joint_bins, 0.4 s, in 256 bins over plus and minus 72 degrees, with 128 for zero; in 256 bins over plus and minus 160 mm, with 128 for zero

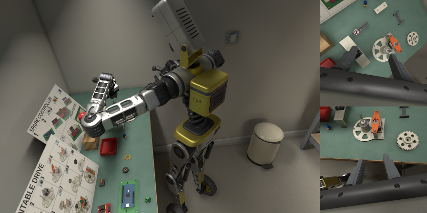R joints 49 46 -67 128 -123 58 11, 376 -26 137, 28 62 -73, 91 -42 -1, 42. L joints 60 76 -56 128 -105 75 52, 418 272 208, 41 -16 -90, -1 -99 17, 72. Torso joints 482. Base. Camera -508 727 902, 58 -53 -61, -71 -70 -6

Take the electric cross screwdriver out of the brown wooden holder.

128 128 128 128 128 128 128 96 136 131 134 115 143 148 135 168 128 128 128 128
